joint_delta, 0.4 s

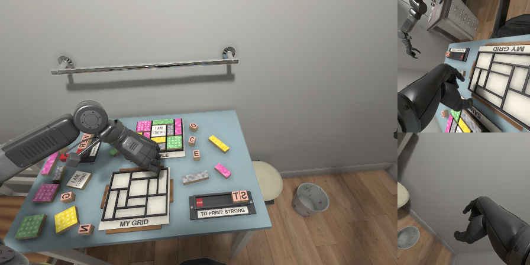R joints 39 51 -14 71 71 -53 -47, 611 -488 115, 36 -15 -92, 83 51 24, 34, tips 15 13 125, 15 80 125, 6 43 74, -10 40 66, -22 39 60. L joints 24 68 -26 120 94 -72 -76, 360 262 86, 30 2 -96, 25 96 10, 34, tips 15 -13 124, 15 -80 125, 7 -44 74, -10 -40 66, -21 -39 59. Torso joints 262. Base. Camera 103 21 589, 63 19 -75, 27 -96 -2

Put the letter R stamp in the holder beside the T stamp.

R500500500500499500500501i500500500m500501500r500500500l500500500 L308701589476618722493499t500500500i500500500m500500500r500500499l501500499
